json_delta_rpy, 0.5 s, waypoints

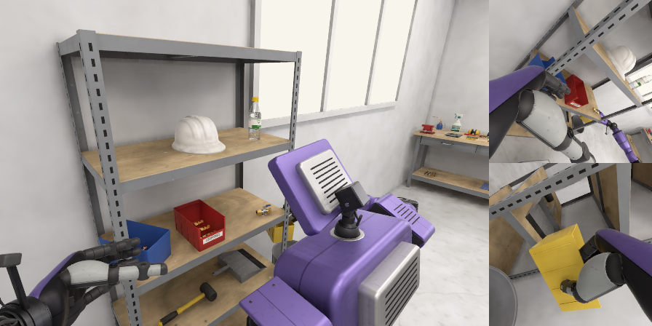R 792 -582 692, 58 12 -80, 18 94 27, 0, tips 27 67 217, 37 92 219, 7 91 218, -22 90 212, -47 94 191. L 362 540 1252, -5 -98 -17, -97 1 25, 168, tips 26 19 216, 37 -183 218, 7 -183 219, -22 -184 213, -49 -181 180. Camera -217 701 1701, 71 -62 -33, -65 -76 1

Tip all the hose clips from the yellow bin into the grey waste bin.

{"right": {"position": {"x": 5.3, "y": -1.9, "z": -20.2}, "rotation": {"roll": 7.1, "pitch": 8.9, "yaw": -3.0}, "thumb": {"thumb_x": 0.0, "thumb_y": 19.4, "thumb_z": -6.9}, "index": {"index_x": -1.3, "index_y": -12.4, "index_z": -4.9}, "middle": {"middle_x": 0.6, "middle_y": -3.6, "middle_z": -1.9}, "ring": {"ring_x": 0.4, "ring_y": -2.2, "ring_z": -1.0}, "little": {"little_x": 0.3, "little_y": -1.6, "little_z": -0.5}}, "left": {"position": {"x": 0.2, "y": 0.4, "z": -0.8}, "thumb": {"thumb_x": -0.1, "thumb_y": -0.1, "thumb_z": 0.0}, "index": {"index_x": 0.0, "index_y": 0.2, "index_z": 0.1}, "middle": {"middle_x": 0.0, "middle_y": 0.1, "middle_z": 0.0}, "little": {"little_x": 0.0, "little_y": 0.1, "little_z": 0.0}}}
